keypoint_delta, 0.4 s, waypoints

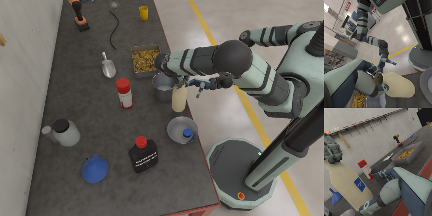R 136 810 695, -70 11 -71, -71 -1 70, 81, tips 13 -11 103, 18 88 105, 4 89 105, -11 90 103. L 80 689 630, -1 100 -1, -72 -1 -69, 29, tips 12 -19 104, 17 -59 105, 3 -60 106, -10 -53 102. Camera 910, -1 81 59, 100 1 0

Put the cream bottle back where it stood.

R503500502501499501501499501t501500501i500501500m500500500r500500500 L503455448518501506480500499t501482495i500511497m501508497r500500500
